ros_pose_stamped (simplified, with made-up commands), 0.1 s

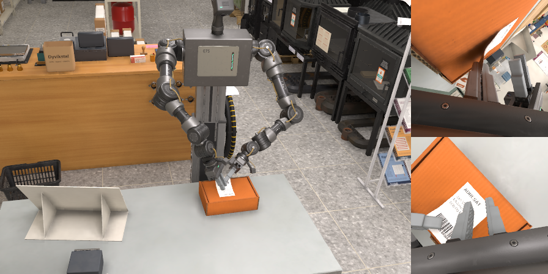R 653 -13 957, 19 45 -87, 91 -40 -1, 20. L 567 13 927, 61 -65 -46, 65 8 76, 0. Base. Camera 2169 -294 2162, -85 10 -52, 10 99 4
right_pose: {position: {x: 0.6527, y: -0.0134, z: 0.9569}, orientation: {x: -0.811, y: -0.527, z: -0.209, w: 0.139}}
right_gripper: {position: 0.0197}
left_pose: {position: {x: 0.5674, y: 0.0127, z: 0.9272}, orientation: {x: 0.677, y: 0.520, z: 0.052, w: 0.518}}
left_gripper: {position: 0.0004}
base: {forward: 0.0000, left: 0.0000, turn_left: 0.000}

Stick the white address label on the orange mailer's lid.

right_pose: {position: {x: 0.6540, y: -0.0048, z: 0.9543}, orientation: {x: -0.805, y: -0.535, z: -0.214, w: 0.140}}
left_pose: {position: {x: 0.5676, y: 0.0126, z: 0.9274}, orientation: {x: 0.677, y: 0.520, z: 0.053, w: 0.518}}
left_gripper: {position: 0.0011}
